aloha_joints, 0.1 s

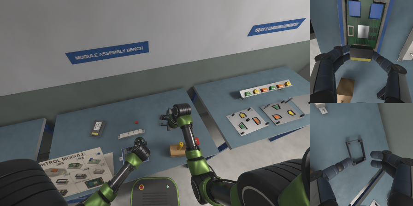R joints -11 0 108 14 -109 17, 521 -102 190, 58 16 -80, 81 -16 56, 38, tips 0 -28 129, 12 27 131, -12 27 131. L joints -38 -19 106 -34 -65 -119, 344 83 68, -1 0 -100, 97 24 -1, 46, tips 0 32 145, 12 -32 146, -12 -32 146. Torso joints 823. Base. Camera 105 -1 968, 58 -1 -82, -2 -100 0
[-0.670, -0.339, 1.855, -0.596, -1.130, -2.077, 0.37, 0.000, 0.032, 0.145, 0.012, -0.032, 0.146, -0.012, -0.032, 0.146, -0.195, -0.002, 1.884, 0.249, -1.907, 0.302, 0.30, 0.000, -0.028, 0.129, 0.012, 0.027, 0.131, -0.012, 0.027, 0.131, 0.823, 0.000, 0.000, 0.000]

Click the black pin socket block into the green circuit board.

[-0.670, -0.333, 1.833, -0.598, -1.121, -2.071, 0.25, 0.000, 0.017, 0.141, 0.012, -0.018, 0.143, -0.012, -0.018, 0.143, -0.195, -0.002, 1.885, 0.249, -1.907, 0.303, 0.30, 0.000, -0.028, 0.130, 0.012, 0.027, 0.131, -0.012, 0.027, 0.131, 0.823, 0.000, 0.000, 0.000]
